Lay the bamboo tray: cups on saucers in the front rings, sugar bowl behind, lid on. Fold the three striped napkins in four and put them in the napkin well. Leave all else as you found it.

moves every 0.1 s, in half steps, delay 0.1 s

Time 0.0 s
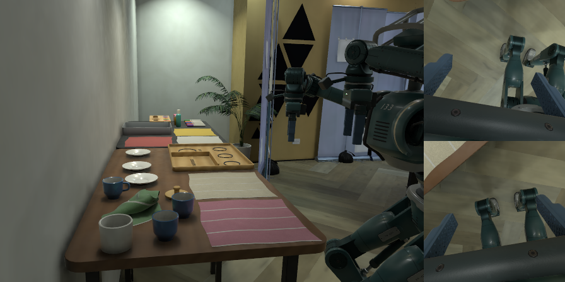C512 R575561534500600500520500598110e607515602 L595545455500600499520501598110e638507396

hold
B503498502
B509494507
B519489513
B528484520
B537479526
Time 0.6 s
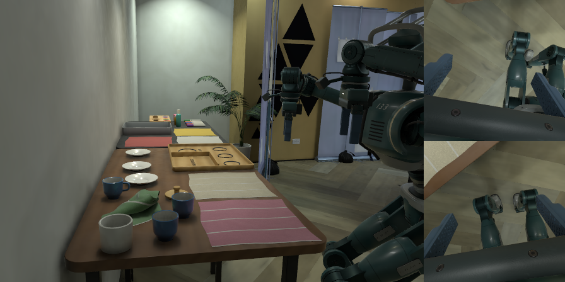C512 R570560535500600500517500598110e602515604 L593545457499600499517501599110e637507398

B544475531
B550472535
B555470538
B558468541
B560467542
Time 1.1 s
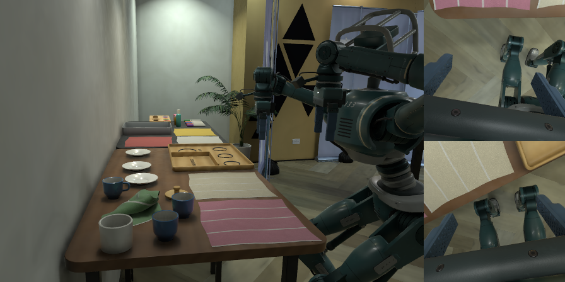C512 R546560540500600500505500600110e571515611 L578545465499600499504501600110e630507412

B559467541
B557468540
B554470539
B548473534
B542476530
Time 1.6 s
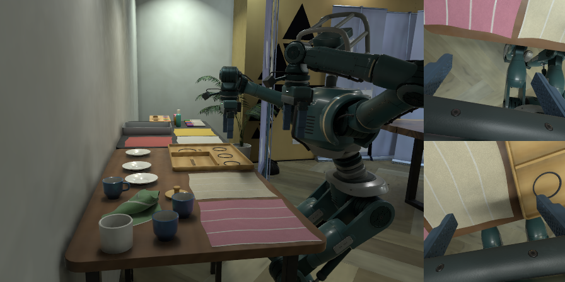C512 R514561542500600500489500599110e524515617 L558545473500600499488501599110e617507430

B535480525
B527485520
B518490513
hold
hold
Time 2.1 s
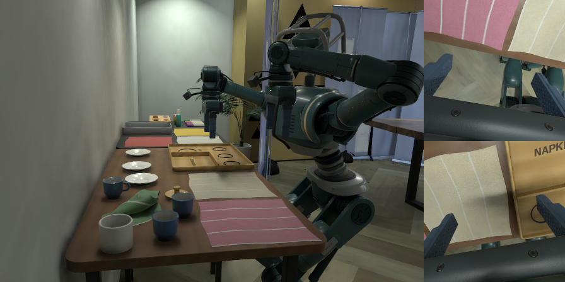C512 R502561541500600500482500598110e507515616 L550545475500600499482501598110e612507436

hold
hold
hold
hold
hold
R487502518499500502500
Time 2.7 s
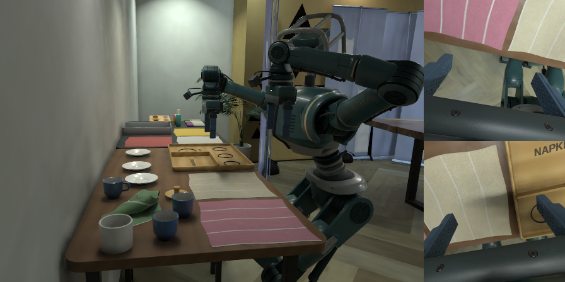C512 R502561541500600500482500598110e507515616 L550545475500600499482501598110e612507436

R473502537500500504500
R462504556500500504500
R457504565499500506500
R449504574498500508500
R444504578499500509500
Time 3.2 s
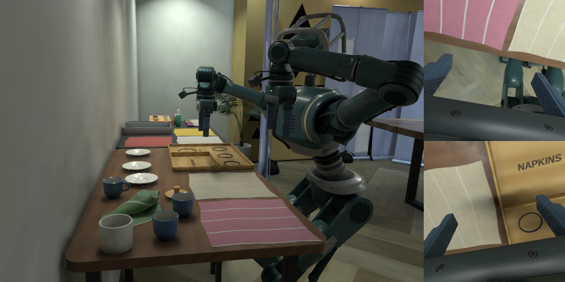C512 R494561552497600499482500598110e507517627 L550545475500600499482501598110e612507436

R441504584499498509500
R437506586499498509500
R438506584499500509500
R439508580499500509500e520508556
R442508570499500509500
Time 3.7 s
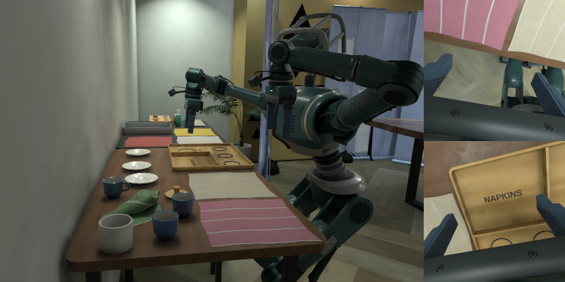C512 R478563574489599497481501598110e510521645 L550545475500600499482501598110e612507436

R443508564499500509500
R446512556499500509500
R445516553499502509500
R443522550499502509500
R439528548499500509500
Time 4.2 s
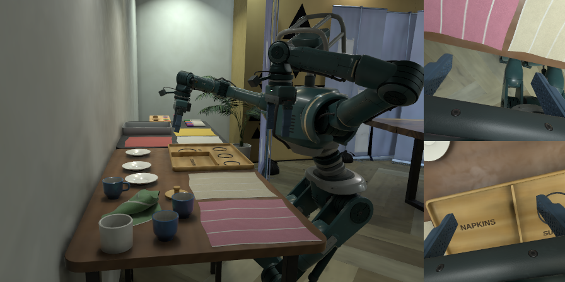C512 R463565590481598496482500598110e514524655 L550545475500600499482501598110e612507436

R437534547498500511500
R441536544498500511500
R442536542498500511500
R444536539499500509500
R452534534499500509500
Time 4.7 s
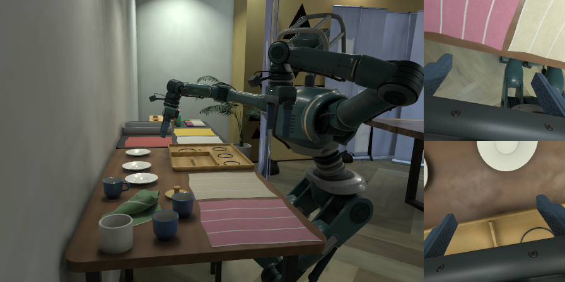C512 R446574602472596495481500598110e515530658 L550545475500600499482501598110e612507436

R459530527499500509500
R466522522
R476516516500500504500
R488508509
hold
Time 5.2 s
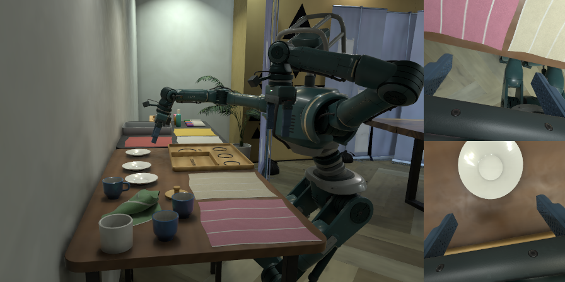C512 R436581609467594494481500598110e514533658 L550545475500600499482501598110e612507436

hold
hold
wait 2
L498500499
L496502495503498502500
L493502491507494504500
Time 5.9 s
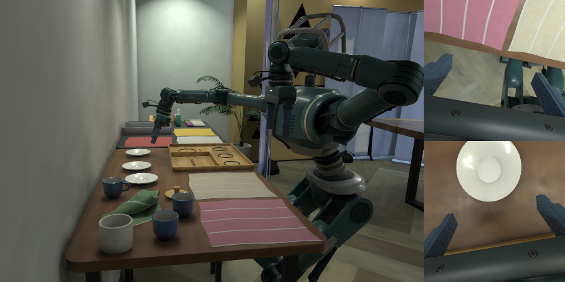C512 R436582609466594494481500598110e514534658 L550545475500600499482501598110e612507436

L490504485509490505500e510522492
L485506482512488507500e512526491
L480508479515486509500e510538487
L478512475517484510500e506548485
L472516472520482510500e505554484
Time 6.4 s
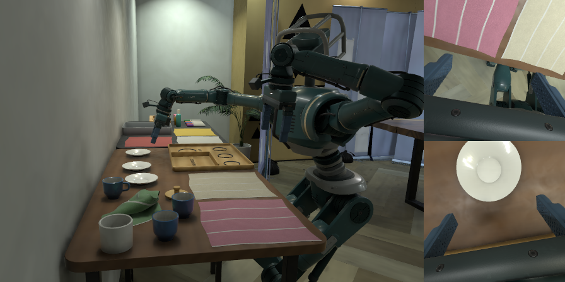C512 R436582609466594494482500598110e514534658 L546547470493599510472488595110e614514434

L467522473523482509500e498560485
L461528475523482509500e492564486
L455534478524484510500e485572486
L448538485525486508500e474576489
L440542495526488506500e459578490
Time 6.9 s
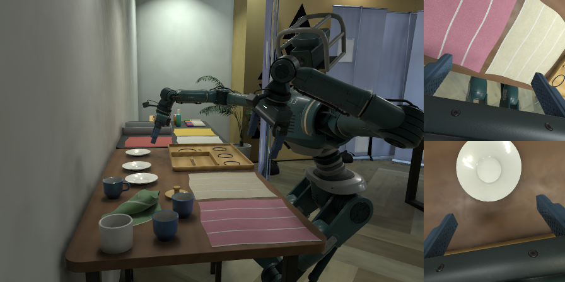C512 R436582609466594494481500598110e514534658 L536553464481594530460465585110e613531430

L432548504524490503500e447572494
L424548518521494503500e439568501
L420546534518498501500e424558506
L416546548516500500500e416550513
L413542560510504499500e410540519
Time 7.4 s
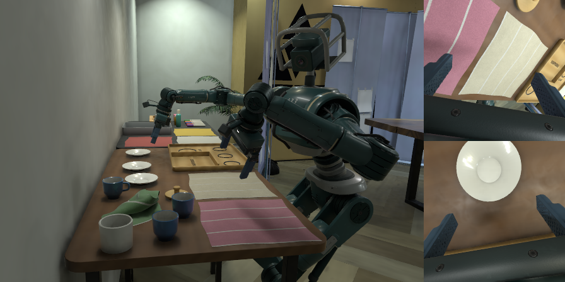C512 R436582609466594494482500598110e514534658 L516566469477585547456448573110e598550429

L413538572504506498500e401526525
L413534581498510499500e398510530
L418528586493512500500e400498536
L424522589486512501500e401484541
L430516586479512504500e405472546
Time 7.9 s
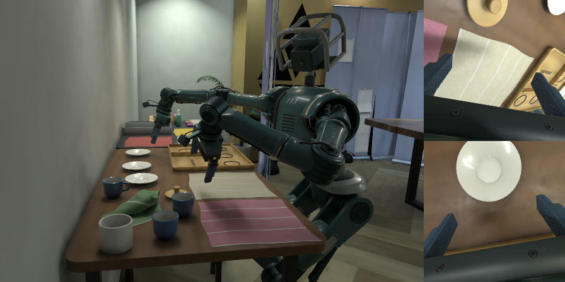C512 R436582609466594494482500598110e514534658 L493575489483586549462449577110e571556436

R500500500 L435512582475512506500e413460548
L441508576474510508500e420456552
L448504564472510509500e433448551
L452500553468508511500e442446551
Re500498500 L454496542467506513500e450444552
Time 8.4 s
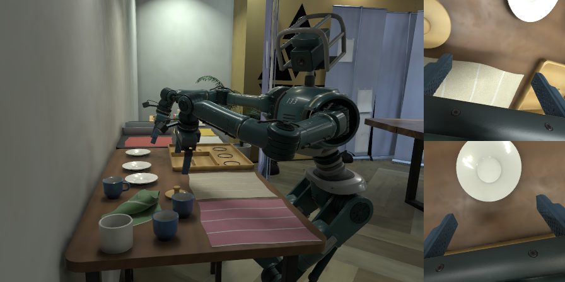C512 R436582609466594494482500598110e514534658 L477578509482594529473467591110e548545449

L458494536471506513500e460448548
L461490526471506513500e469450544
L467486520474504512500e475452541
L471486513477502512500e480460537
L476486509479502511500e486464531
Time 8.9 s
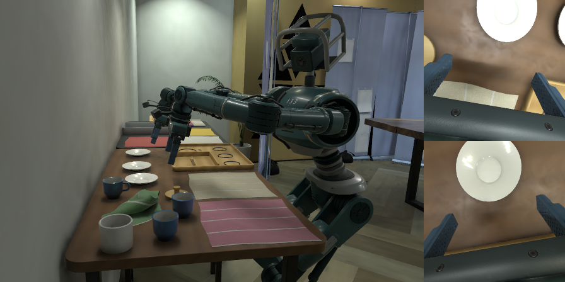C512 R436582609466594494482500598110e514534658 L467575517472596504480490598110e537531463

L481488505485502510500e491472523
L486490503490502506500e495480516
L493494500493500503500
hold
hold
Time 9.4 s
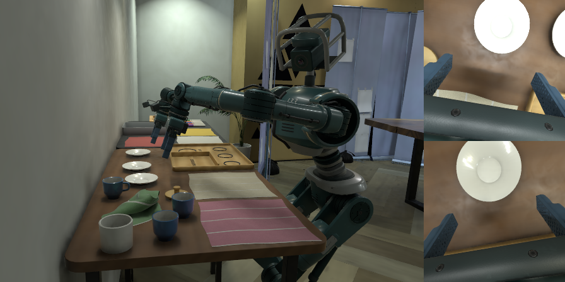C512 R436582609466594494482500598110e514533658 L463573518467594494481500598110e534525469

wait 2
R496508500
R492518498
R489526498
R488528497
R485532498
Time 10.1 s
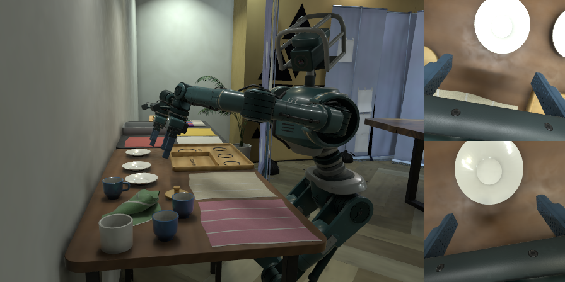C512 R434585609466594494481500598110e514535657 L463573518467594494481500598110e534525468

R483536497
R483534497
R485530498
R485524498
R485518498
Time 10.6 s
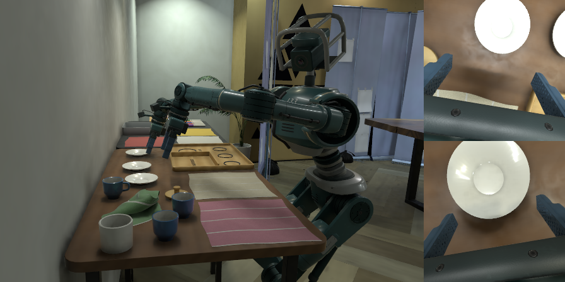C512 R430594608466594494481500598110e511539654 L463573518467594494481500598110e534525468

R486512496
R488508497
R487506499
R488506497
R490504497
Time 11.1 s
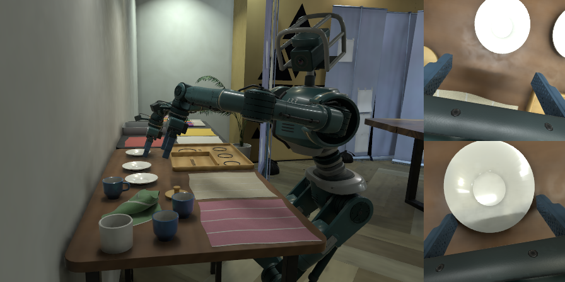C512 R426597608466594494482500598110e510540650 L463573518467594494481500598110e534525468

R494502499
hold
hold
hold
R499500502500500500460
R499500502500500500460
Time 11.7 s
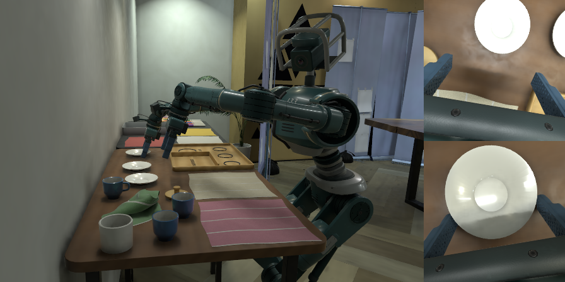C512 R425598607466594494481500598110e509541648 L463573518467594494481500598110e534525468

R500500500498500499460
R501500498500500500490
R501500498500500500490
R500500500500500500490
hold
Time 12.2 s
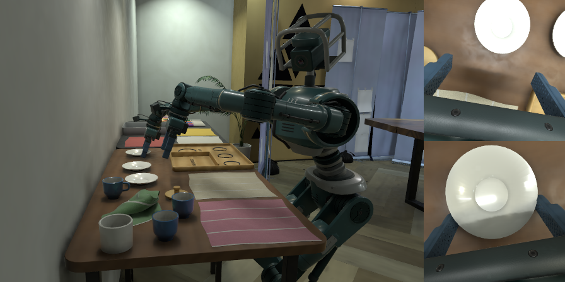C512 R425598607466594494481500598106e509541648 L463573518467594494481500598110e534525468

hold
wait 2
R500494500
R502488501
R503480499
R503476499
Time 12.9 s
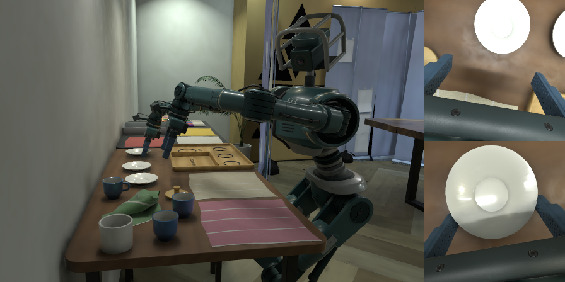C512 R425596607466594494482500598106e509540648 L463573518467594494481500598110e534525468

R503476499
R504478500
R503482502
R502486501
R500492500
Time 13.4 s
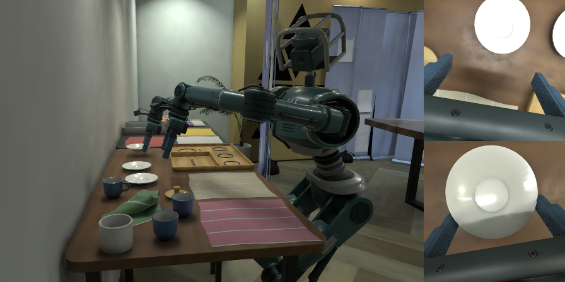C512 R426591608466594494482500598106e509538649 L463573518467594494481500598110e534525468

hold
hold
hold
L496510500
L491522499
L487534502
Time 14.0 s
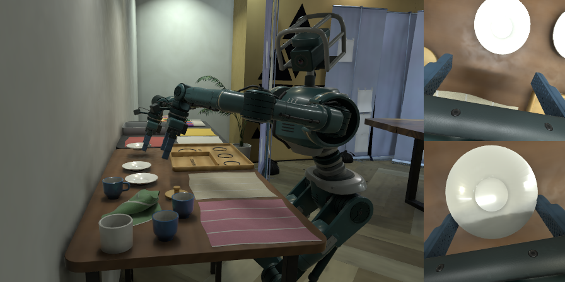C512 R426590607466594494482500598106e509538649 L462574518467594494481500598110e534525469

L485538502
L483542501
L482546499
L482546499499500502500
L481546500
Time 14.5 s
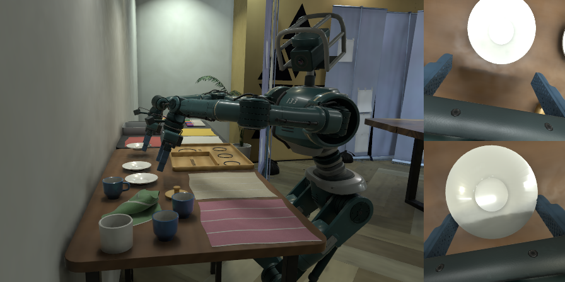C512 R426590607466594494482500598106e509538649 L458585518467594494481500598110e532530471

L481540500
L482538499
L483530497
L485522498
L487512499
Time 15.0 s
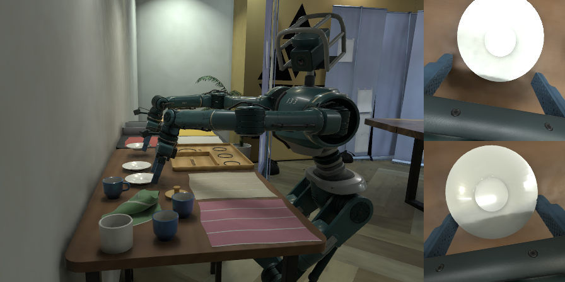C512 R426590607466594494482500598106e509538649 L453595518466594493481500598110e530536474

L487508499
L487506499
L488504497
L490502497
L494502499
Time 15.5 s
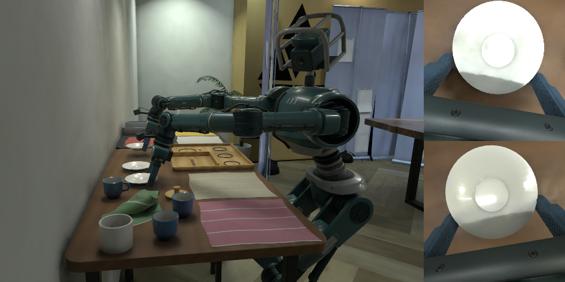C512 R426590607466594494482500598106e509538649 L450597517466594493481500598110e529538477

hold
hold
hold
L500500500500502500460
L500500500500500500460
L500500500500500500460
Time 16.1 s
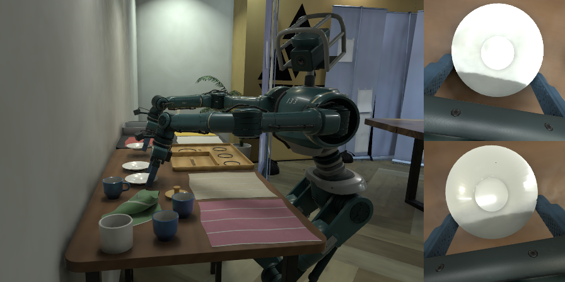C512 R426590607466594494482500598106e509538649 L449597517466594494482500598106e529538477

L500500500500500500490
L500500500500500500490
L500500500500500500490
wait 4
R506492501 L503490499
R512486503 L504480500
R519480504 L506470501
R521478503 L506466501
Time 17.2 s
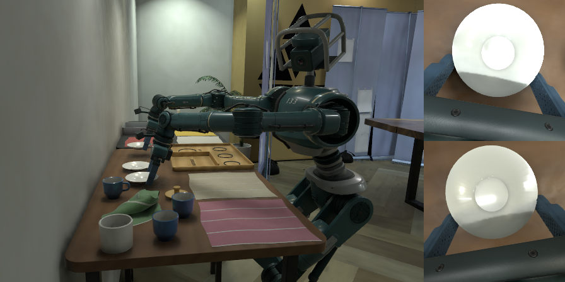C512 R427589608466594494482500598106e510537651 L449596517466594494482500598105e529537477

R523474504 L508464502
R526474504 L511464502
R527478505 L511468502
R530482504 L512474503
R535484504 L516478507
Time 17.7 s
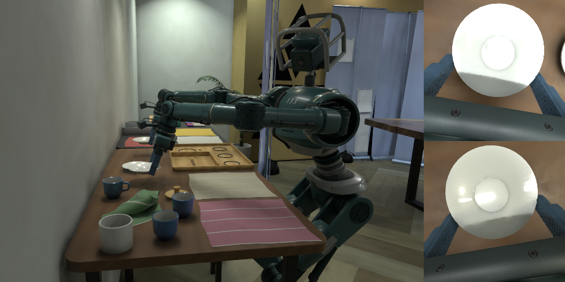C512 R433583609466594494482500598106e513534657 L452587518466594494482500598105e530533475

R538486506 L523482512
R545488506e524488533 L533484519
R551490507 L539484528
R559490507 L549484536
R564490510 L553486541
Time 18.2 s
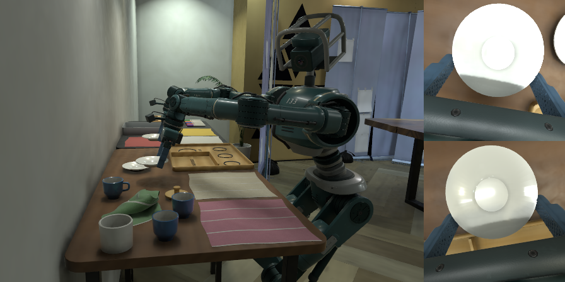C512 R445579611466594494482500598106e519532665 L459582522466594494482500598105e531529473

R567490509 L558486544
R568492508500502500500 L562486548
R570492507 L564486552
R569492509 L566488553
R567492509 L563488554
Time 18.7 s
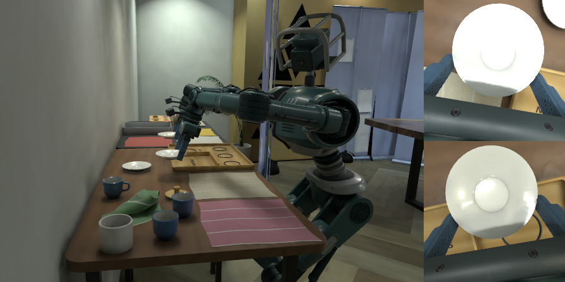C512 R463577613466594494482500598106e528532675 L475578534466594494482500598105e532526473

R565494508 L562490553
R560494508 L557492548
R557494506 L555492544
R551494505 L550492541
R544496505 L542494534
